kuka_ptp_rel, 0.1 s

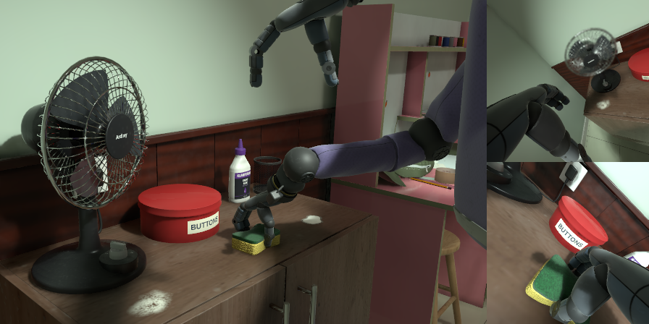R joints 15 29 -21 83 -3 -69 66, 489 -394 819, 0 0 -100, 71 -70 0, 45, tips 17 7 105, 26 67 107, 7 67 107. L joints 95 0 -83 91 -124 96 -93, 471 -79 1184, 0 0 -100, -100 0 0, 83, tips 17 11 104, 26 -92 107, 7 -92 107. Torso joints 453. Camera 573 556 1225, -6 -97 -24, -100 5 2

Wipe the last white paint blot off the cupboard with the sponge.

R: PTP_REL {A1 -2.75, A2 1.89, A3 1.32, A4 2.22, A5 1.01, A6 0.60, A7 0.08}
R: GRIP(29.3)
R: SET_index({index_x 0.0, index_y -1.1, index_z -0.7})
